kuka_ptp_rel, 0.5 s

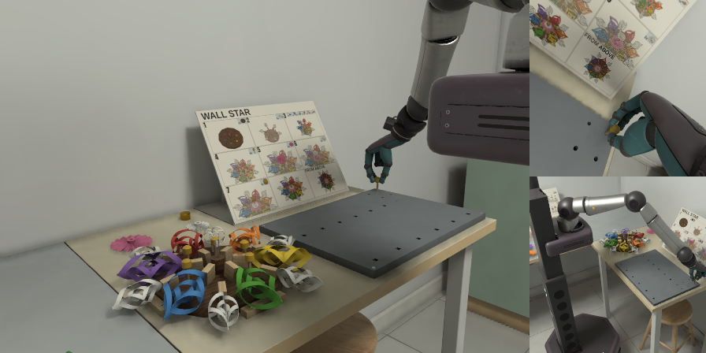R joints 42 81 -8 53 -112 -34 85, 593 -413 39, 0 0 -100, 100 -1 0, 9, tips 15 35 124, 24 59 126, 6 59 125, -10 40 65, -21 39 59. Torso joints 836. Base. Camera -92 581 339, 74 -62 -24, -65 -76 -3

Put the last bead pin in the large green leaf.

PTP_REL {A1 -0.89, A2 -4.92, A3 -1.40, A4 3.53, A5 -0.78, A6 -1.76, A7 1.52}
GRIP(0.0)
SET_thumb({thumb_x 0.0, thumb_y 3.3, thumb_z -1.7})
SET_index({index_x -0.2, index_y -4.1, index_z -1.6})
SET_middle({middle_x 0.0, middle_y -3.5, middle_z -1.8})
SET_ring({ring_x 0.1, ring_y -0.1, ring_z -3.9})
SET_little({little_x 0.6, little_y 0.0, little_z -2.6})
